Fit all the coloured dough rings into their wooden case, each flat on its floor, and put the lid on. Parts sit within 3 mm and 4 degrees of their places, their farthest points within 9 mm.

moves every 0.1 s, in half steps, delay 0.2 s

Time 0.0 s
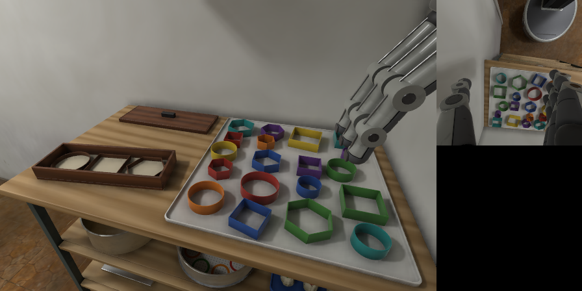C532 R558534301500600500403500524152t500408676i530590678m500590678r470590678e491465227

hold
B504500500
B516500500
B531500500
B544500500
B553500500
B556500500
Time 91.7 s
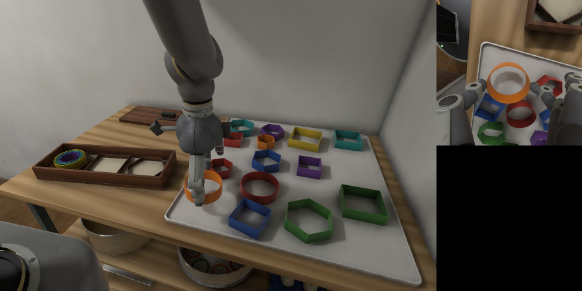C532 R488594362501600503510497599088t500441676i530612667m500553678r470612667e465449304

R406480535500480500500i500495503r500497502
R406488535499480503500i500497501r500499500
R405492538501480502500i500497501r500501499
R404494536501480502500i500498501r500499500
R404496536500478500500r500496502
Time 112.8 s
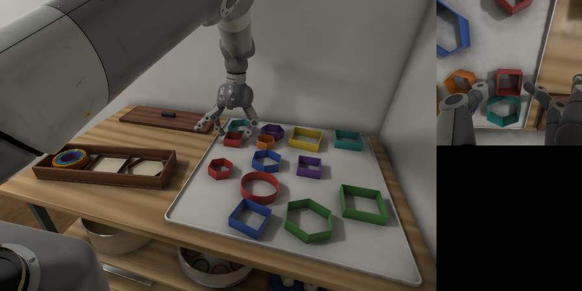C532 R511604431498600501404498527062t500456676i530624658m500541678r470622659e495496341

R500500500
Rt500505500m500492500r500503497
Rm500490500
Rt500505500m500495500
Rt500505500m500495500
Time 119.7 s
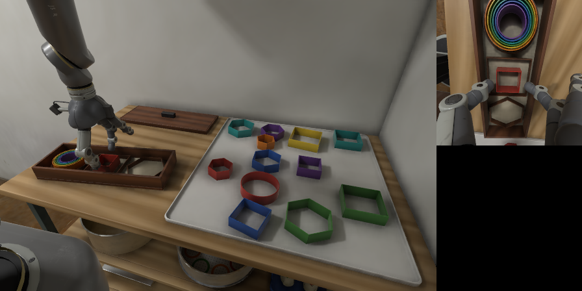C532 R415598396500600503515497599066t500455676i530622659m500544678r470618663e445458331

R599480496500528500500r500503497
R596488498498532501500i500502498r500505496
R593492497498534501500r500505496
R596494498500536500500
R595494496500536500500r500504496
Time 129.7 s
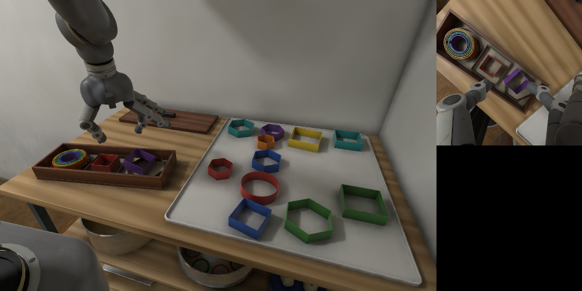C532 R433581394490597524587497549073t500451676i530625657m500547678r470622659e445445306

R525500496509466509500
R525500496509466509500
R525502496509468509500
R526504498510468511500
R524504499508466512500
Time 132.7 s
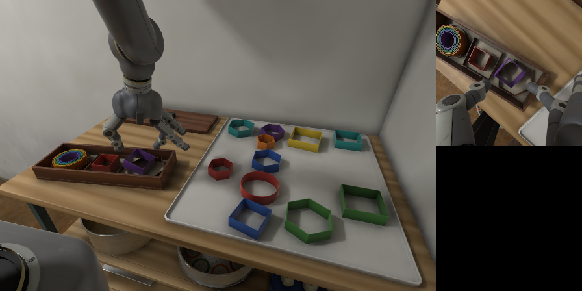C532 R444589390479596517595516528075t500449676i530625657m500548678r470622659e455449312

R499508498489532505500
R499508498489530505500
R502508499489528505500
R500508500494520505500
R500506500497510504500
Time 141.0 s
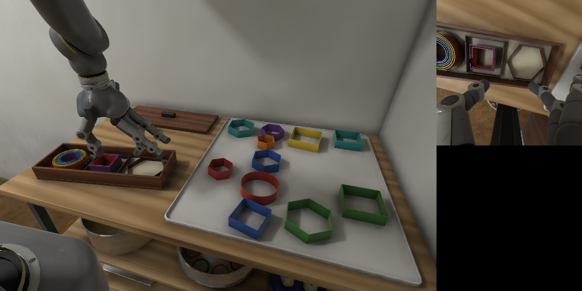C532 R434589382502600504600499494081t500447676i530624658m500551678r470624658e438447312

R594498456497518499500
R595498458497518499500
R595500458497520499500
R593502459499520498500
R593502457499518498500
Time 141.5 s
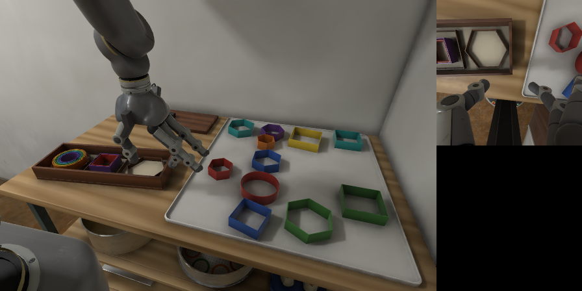C532 R461588370502600502597499477081t500447676i530625657m500551678r470625657e444445305

R593504457497518499500
R595504458497518499500
R593506459497518499500
R593508459497518499500
R593510459499518498500e541510506
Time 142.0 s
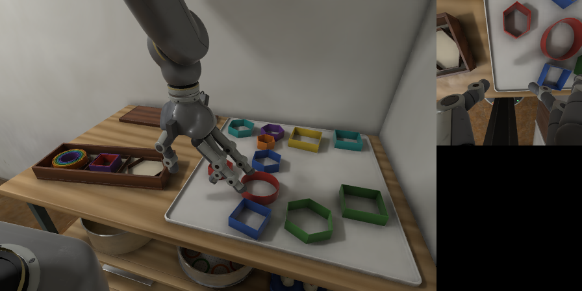C532 R487589359502600500591498460081t500447676i530625657m500551678r470625657e450445303

R592514460499516498500
R582524462499512498500
R566532471499508498500
R540530482499504498500
R516526492
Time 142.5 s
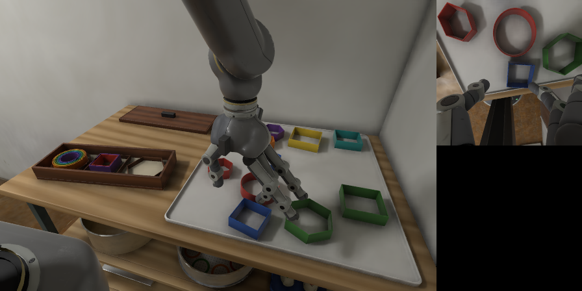C532 R511593347502600499584498446081t500447676i530625657m500551678r470625657e462449306

R504514498
hold
hold
R498508501t500501500m500499500
R498516501t500504500i500497502m500494500r500497503
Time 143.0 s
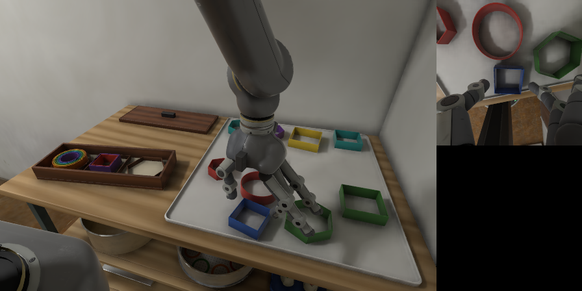C532 R517598345502600498583497445081t500447676i530625657m500551678r470625657e467451309

R500524500t500501500i500500499m500499500r500499500
R499526498i500501499
R499524498
R500518500r500503497
R500508500r500503497
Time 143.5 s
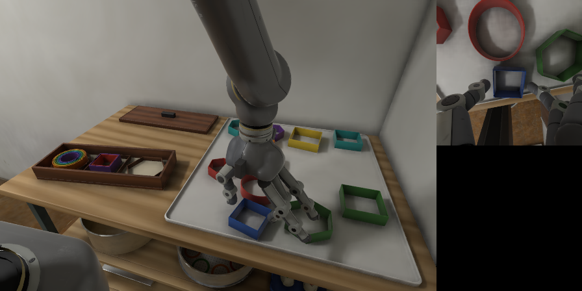C532 R517603345502600498583497445077t500448676i530624657m500549678r470622660e469453312

Rr500503497
hold
Rt500505500m500495500r500506495
hold
Rm500495500
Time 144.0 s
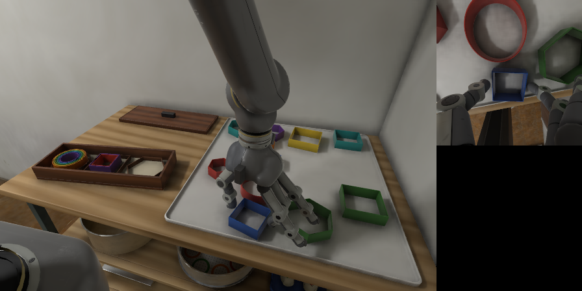C532 R517605345502600498583497445078t500448676i530625656m500550678r470618663e470454313

Rt500505500m500495500
Rt500505500m500495500
Rt500502500i500498502
Rt500504499i500493506m500493499r500496504
Rr500493506
R500494500t500505499i500493506m500492499r500491507
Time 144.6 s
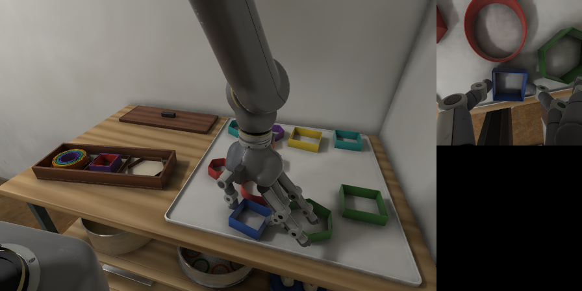C532 R517605345502600498583497445069t500453676i530624657m500545678r470624657e470454313

R500482500i500492506r500493506
R498464501i500492506r500493505
R493444504i500492506r500493505
R473440514500498500500i500493505r500495503
R443446529500496500500r500495503
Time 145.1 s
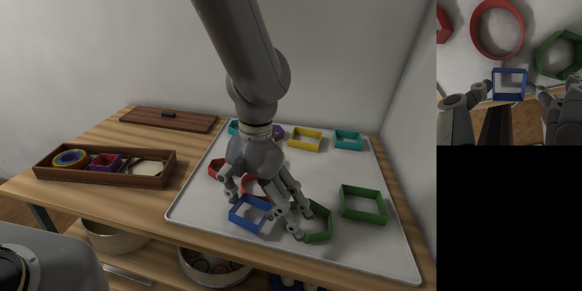C532 R516597345502600499583497445068t500453676i530612667m500544678r470612667e466451309

R422462540498492501500i500498501r500496502
R411476546498488501500r500495503
R407486547498486501500i500499500r500495503
R406490548501486502500i500498501r500496502
R406492548501488502500
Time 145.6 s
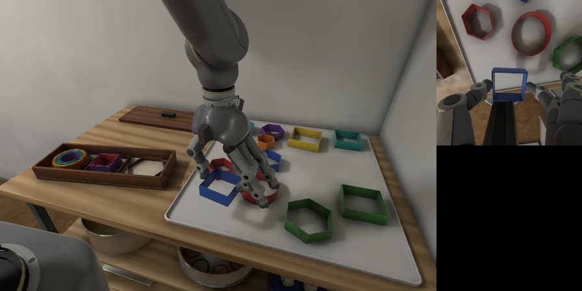C532 R498588354503600498587497451068t500453676i530608670m500544678r470606671e455446304

R407494547501488502500i500496502
R407496547501486502500
R406498548500486500500
R405498547500488500500
R406500548501488502500
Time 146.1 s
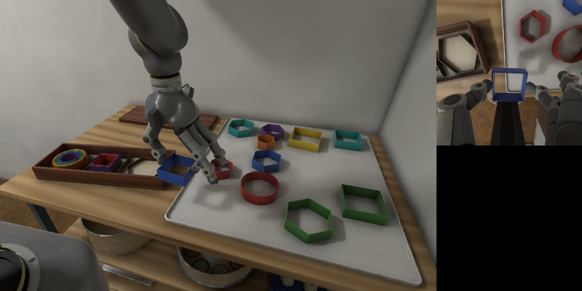C532 R472586368503600499592497462068t500453676i530603672m500544678r470603672e446445305

R407500547501486502500e487508523
R407500547501486502500
R407500547501488502500
R406502548501488502500
R407506546500488500500
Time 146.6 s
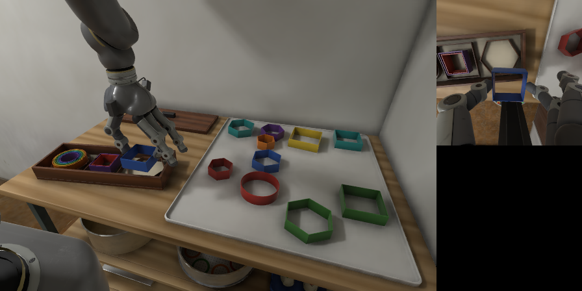C532 R446586381503600499596497474068t500453676i530603672m500544678r470603672e441447311

R407506547500486500500
R411510546501488502500
R420518541
R441522530501496502500
R468524516
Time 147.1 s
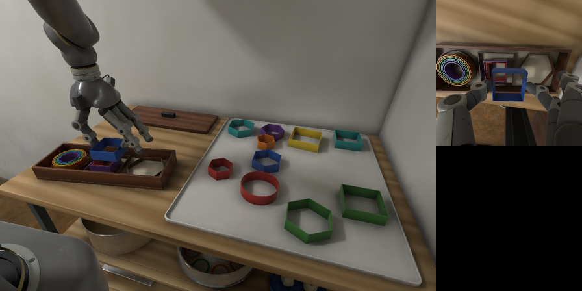C532 R421588394503600499599497485068t500453676i530603672m500544678r470603672e433452322

R489518505
hold
hold
hold
hold
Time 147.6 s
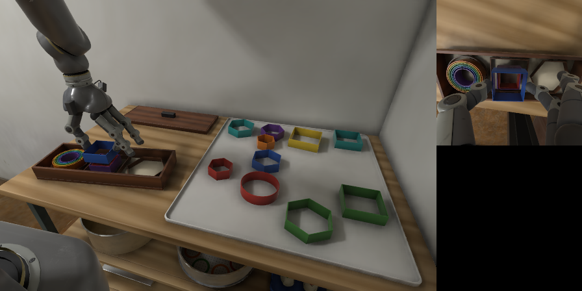C532 R414593397503600499599497486068t500453676i530603672m500544678r470603672e430456328

R500506500
R500512500
R502516499497500499500
R502516499
R500518500
R500520500
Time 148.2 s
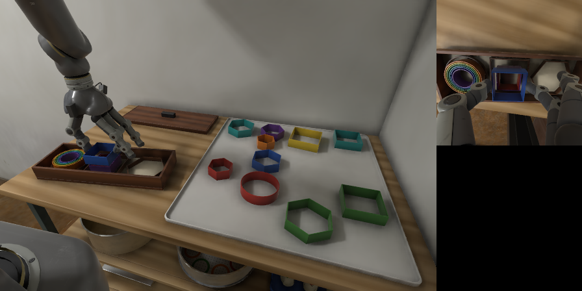C532 R414595397503600499599497486068t500453676i530603672m500544678r470603672e430457329

R500524500
R499526498
R500524500
R502518499
R502510499
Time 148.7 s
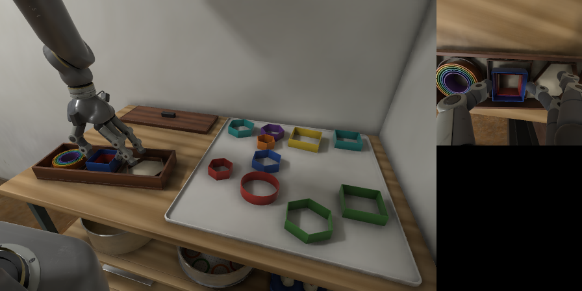C532 R414601397503600498599497486068t500453676i530603672m500544678r470603672e429460333

hold
R500500500
hold
Rt500504500m500494499
Rt500501500m500498500
Rt500499500m500501500
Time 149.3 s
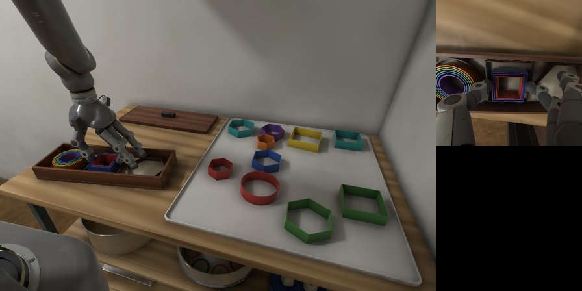C532 R414604397503600498599497486072t500451676i530603672m500546678r470603672e429461334

Rt500498500m500502500
Rt500496500m500503500
Rm500503500
hold
Ri500511494r500511494
R500498500i500515490r500515491
R500486500i500516489r500516489
R503472501t500496500i500511491m500504500r500510492
R517454503t500492500i500510491m500508500
R536444504500496500500i500508493m500508500r500505496
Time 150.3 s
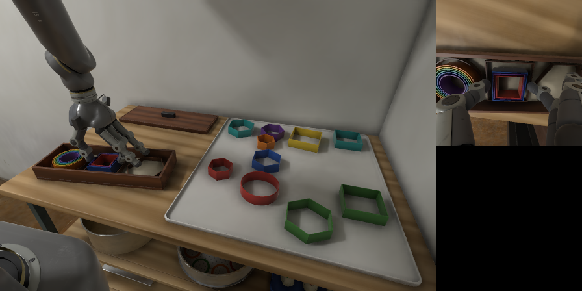C532 R414603397503600498599497486076t500449676i530615666m500548678r470617664e429460334

R568452510498488501500e541484479
R593468515494480501500i500503497r500505496e552496496
R596484516491472500500i500504496r500505496
R586490514491466500500
R581494513493464499500
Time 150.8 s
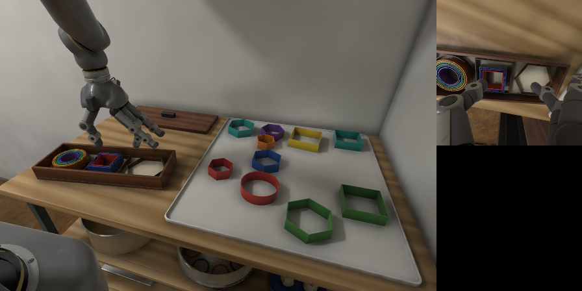C532 R428591399503600497600497494091t500442676i530622660m500556678r470621660e437456328

R579496513493464499500
R576496513492464497500r500502498
R576496513491464496500
R576496513491464496500
R576498513494464496500r500503497
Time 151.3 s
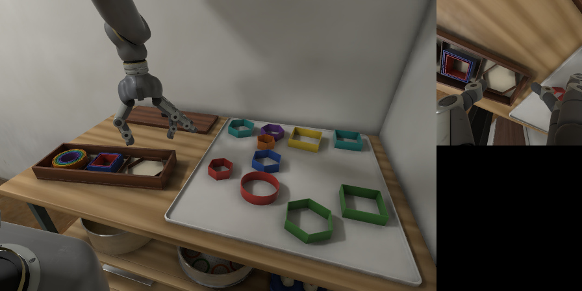C532 R451589403505599491596498528092t500442676i530621660m500556678r470623659e447459331

R575500511494464496500
R575498511493466495500
R575500511493466495500
R576500513495464494500
R577500510496464493500
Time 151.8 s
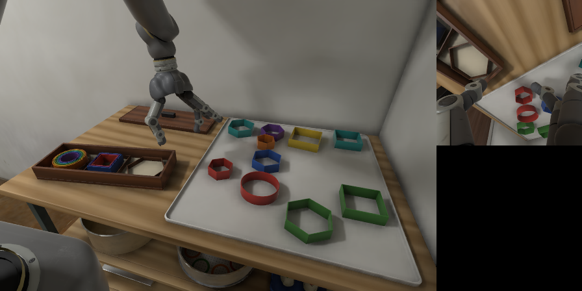C532 R472588406512598486580498559092t500442676i530621660m500556678r470623659e454463335

R575498511496464493500
R575498511496464493500
R575500511495464491500e529512503
R575500511495464491500e528512501
R575500511496464493500
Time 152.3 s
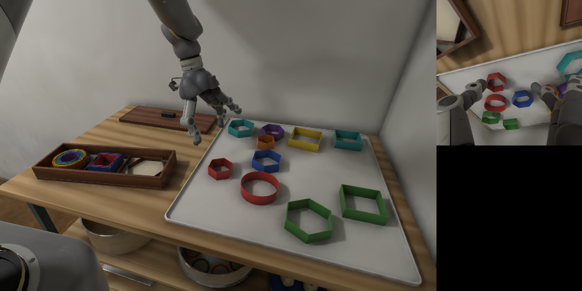C532 R494588409522597488555498583092t500442676i530621660m500556678r470623659e460466337

R573502512498464492500
R574502509500466491500
R575500511500466491500
R577500510500464491500
R576502508500464491500
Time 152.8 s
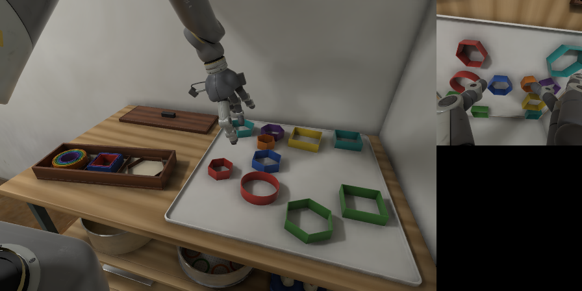C532 R515588412532594494523498597092t500442676i530621660m500556678r470623659e468469337

R576502508500464491500
R574502509500464491500
R575500511503464492500
R577500510504464491500
R578502507504464491500
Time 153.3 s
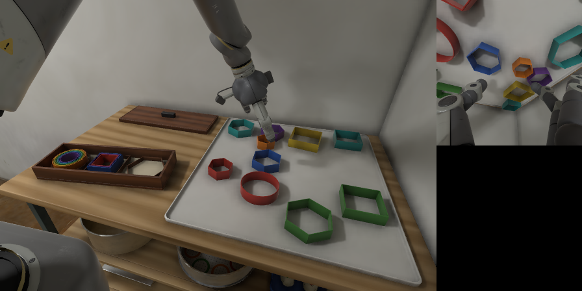C532 R536589415540592506488499599092t500441676i530621660m500556678r470622659e476472335

R576504508503464492500
R577502510504464494500
R579504509505466493500
R578504507507464492500
R574506509506464495500
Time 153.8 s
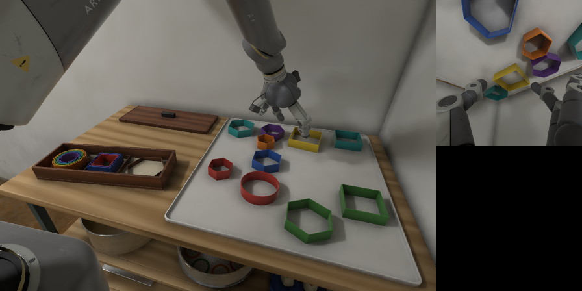C532 R557589418541588522455499589092t500441676i530621660m500557678r470622659e489476329

R577504510506464495500
R579506509508464494500
R581506510508464494500
R589508511509466495500
R596512512507470496500
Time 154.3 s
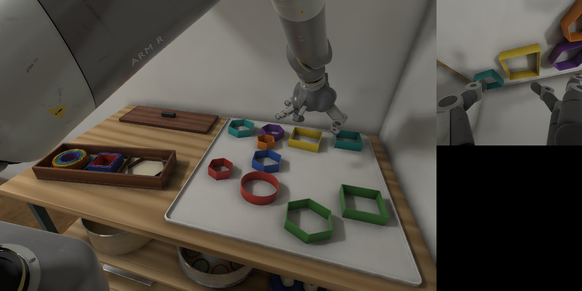C532 R581591422535584542425499566092t500441676i530621660m500557678r470622659e511492317

R589518511505480497500
R578522512504488498500
R556526509504494498500
R531530504
R513520503
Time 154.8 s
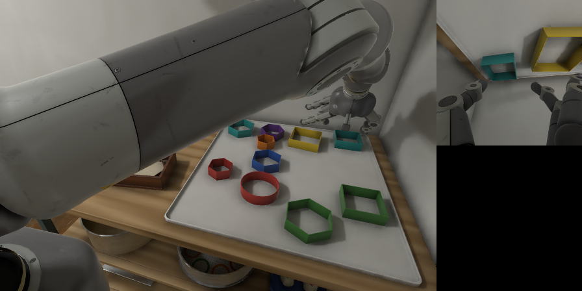C532 R602594425527582551413498549092t500441676i530621660m500557678r470622659e522515316

hold
hold
R500500500
hold
R498504501t500502500i500503497m500497500r500502498
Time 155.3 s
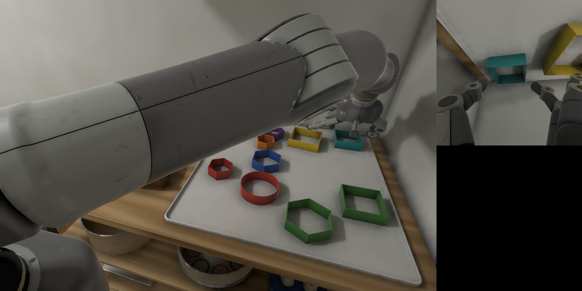C532 R607599425527581552413498549092t500441676i530621660m500557678r470622659e522522318

R497510499t500504500i500499500m500493500r500498501
R499518498t500501500i500503497m500497500r500502498
R500526500i500503497m500501500r500505496
R500526500i500503497r500508493
R500522500i500503497r500505496
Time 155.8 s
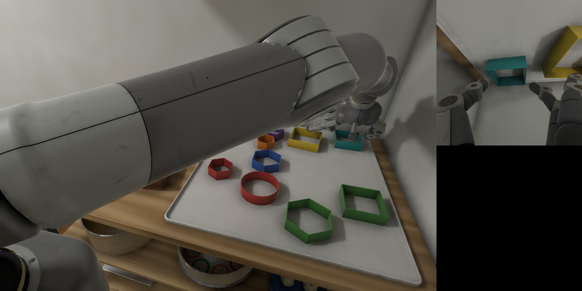C532 R607601425527581552413498549085t500444676i530618663m500552678r470619662e522523318

R500514500i500503497
Ri500505496
hold
Rt500504500i500509492m500496500
Rt500505500i500506494m500495500
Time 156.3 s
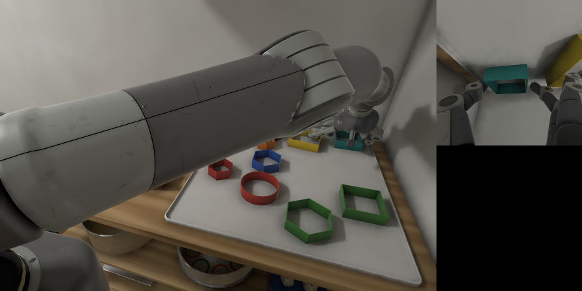C532 R607606425527581552413498549089t500443676i530616664m500555678r470625657e522526319

hold
Rt500505500m500495500
Rt500505500m500495500
Rt500501500m500499500
Rt500503500i500504497m500495500r500497502
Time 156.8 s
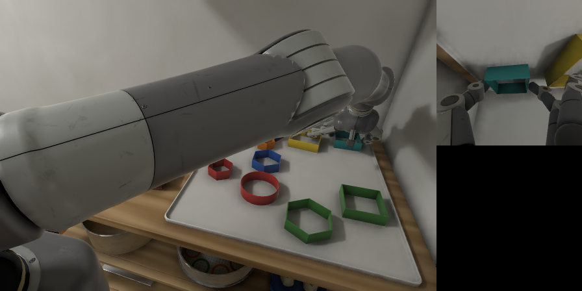C532 R607606425527581552413498549079t500448676i530619662m500550678r470625657e522526319

Rt500504500i500499500m500493500r500493506
R500496500i500497502m500492500r500493506
R500486500t500505499i500494505m500492499r500492506
R497472499t500505500i500492506r500492506
R489452497500502500500i500492506r500492506
R479440495i500495503r500492505e501442479
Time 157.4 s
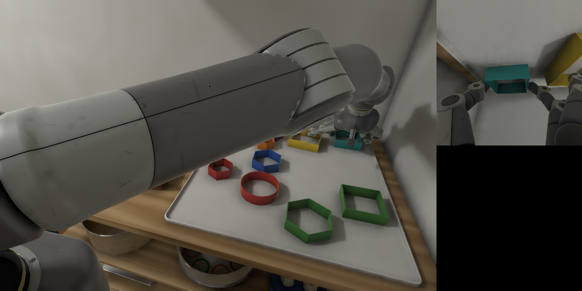C532 R607605425527581552413498549078t500448676i530617663m500549678r470618663e522525319

R457446495500506500500i500496503r500493505e496424471
R436466494500512500500i500496502r500495503
R426478491498516501500i500496503r500495503
R421484491498522501500i500498501r500498501
R421488491498530501500i500498501r500498501
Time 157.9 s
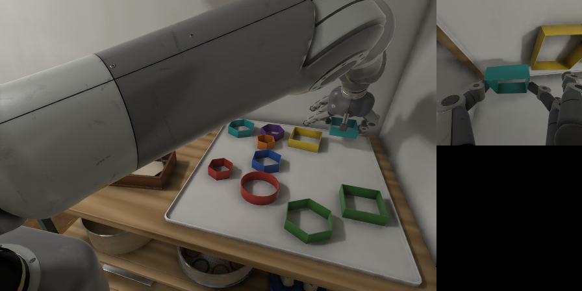C532 R598592424531581551416498554078t500448676i530609669m500549678r470607670e521507313

R423492490498536501500i500499500r500498501
R423492490498538501500
R424494492500538500500i500498501
R427494493500538500500
R427494493498538501500
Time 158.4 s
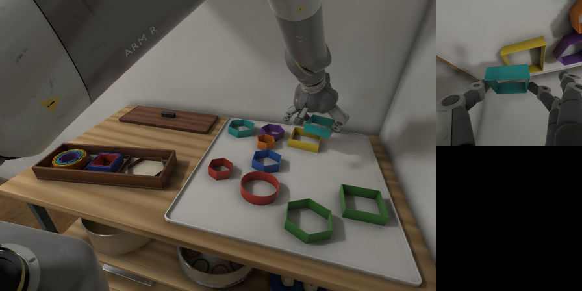C532 R577589421543581540434498575078t500448676i530605671m500549678r470603672e501482322

R425496494498538501500
R425496494498538501500
R425498494497538499500
R425498494497538499500
R423500495498538501500
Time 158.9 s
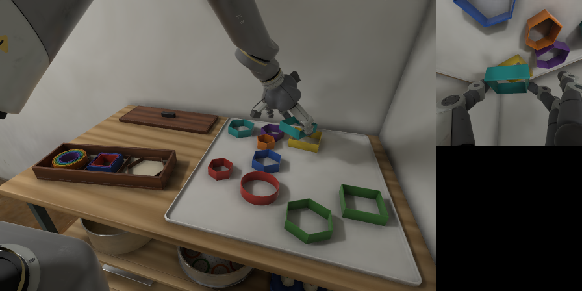C532 R557588418554581523464497593078t500448676i530604672m500549678r470603673e476472336

R423500495498538501500e454504524
R425500494497538499500e458508524
R423500495497538499500
R424500496498538501500
R423502495498538501500
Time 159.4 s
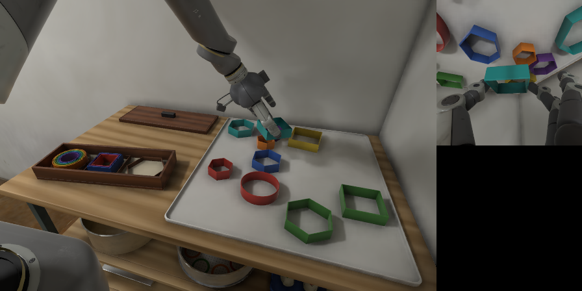C532 R537587415559581503499497600078t500448676i530604672m500549678r470603673e461472342

R425502494498538501500
R426500495498538501500
R425502494498538501500
R427502493498538501500
R427500493498538501500
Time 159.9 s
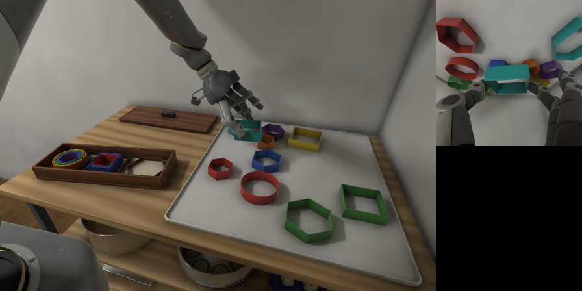C532 R516586413556581482534497594078t500448676i530604672m500549678r470603673e450475348

R428500492498538501500
R428502492500538500500
R428502492500536500500
R428502492498536501500
R428500492498538501500
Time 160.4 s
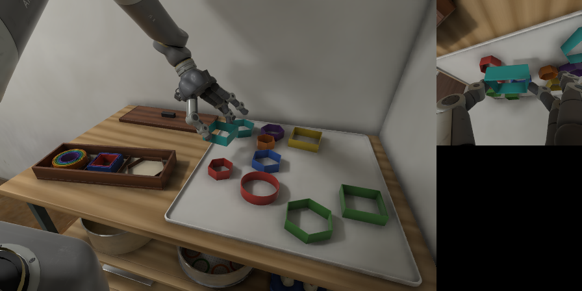C532 R494587410544581462568497573078t500448676i530604672m500549678r470603673e442481354

R430500491498538501500
R430500491498536501500
R430502491500538500500
R430502491500538500500
R429500489499536503500
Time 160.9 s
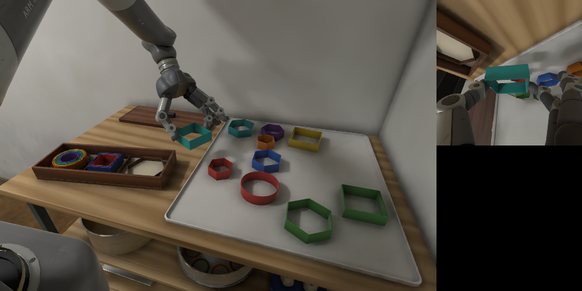C532 R476587407530581449588498548078t500448676i530604672m500549678r470603673e438485357

R429500489499536503500
R432502490500538500500e500500500
R432502490500538500500
R432502490500538500500
R429502489500536500500
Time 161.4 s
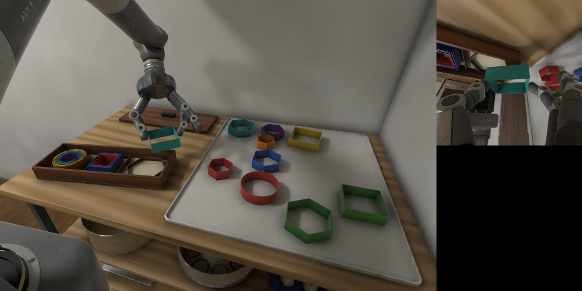C532 R456587404511581442599497514078t500448676i530604672m500549678r470603673e436486358

R427502488501536502500
R419504487501536502500
R411508485499534503500
R407512485499524503500
R412516487500514500500
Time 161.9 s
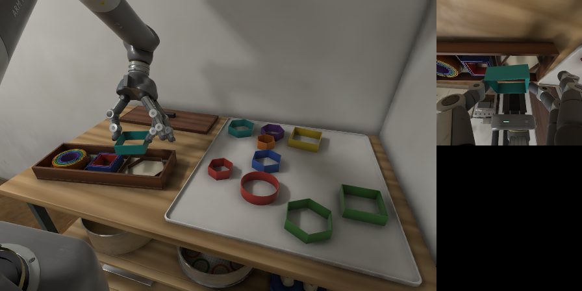C532 R435588401490581442598497479078t500448676i530604672m500549678r470603673e432483356

R439520491
R469522496
R490514498501502502500
hold
hold
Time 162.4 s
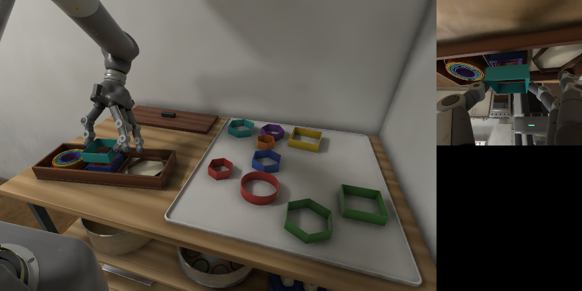C532 R415593398483581443594497467078t500448676i530604672m500549678r470603673e425483355

hold
R500504500500498500500
R500510500
R498512501498498501500
R498512501
